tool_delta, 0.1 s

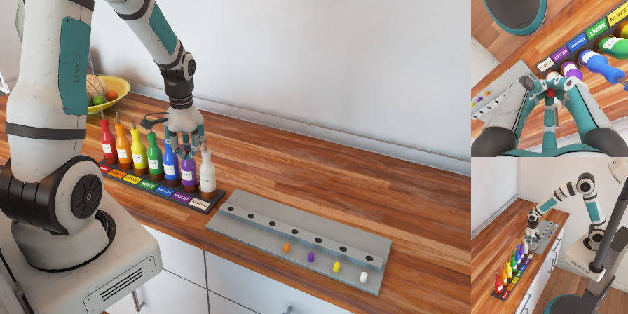R -141 580 866, 1 100 0, 46 0 89, 9, tips 0 -12 145, 13 -4 146, 8 11 146, -8 10 146, -10 -3 145. Base. Camera 774, -1 57 82, 100 1 0

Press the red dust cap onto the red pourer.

R550508482500501500491t500516489i477508483m487480484r515481483l521507485 B500500500
